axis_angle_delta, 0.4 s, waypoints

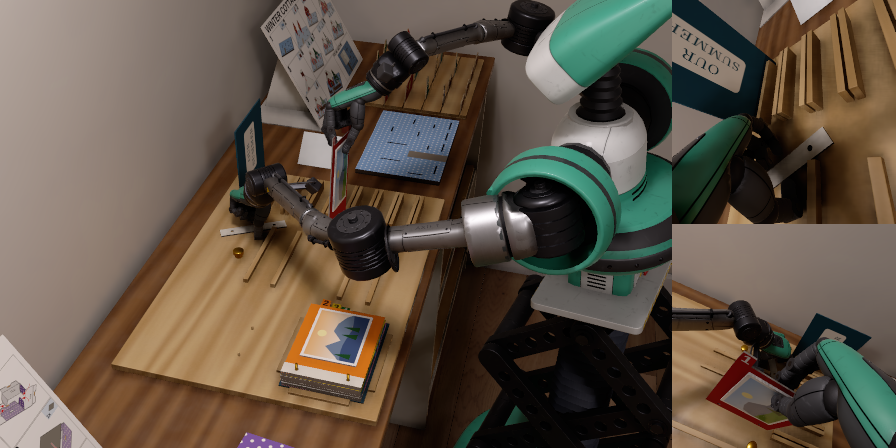R 514 32 1037, -6 31 -95, 97 24 1, 0, tips 15 38 124, 24 53 126, 6 54 125, -10 43 56, -22 42 51. L 686 103 812, 12 11 -99, -70 71 0, 18, tips 17 -24 106, 17 -70 107, 7 -44 74, -10 -41 66, -21 -39 60. Base. Camera -207 1284 1923, 41 -69 -60, -86 -51 0

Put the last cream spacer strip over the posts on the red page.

right position: 0.0 0.0 0.0; gripper: 0.0; thumb: 0.1 1.4 -0.5; index: -0.2 -0.7 -0.2; middle: 0.0 -0.6 -0.3; ring: 0.0 0.0 0.0; little: 0.1 0.0 0.0
left position: 0.0 0.0 -0.1; gripper: 1.2; thumb: 0.0 -0.5 0.0; index: 0.0 0.4 0.1; middle: 0.0 0.0 0.0; little: 0.0 0.0 0.0
base: 0.0 0.0 0.0
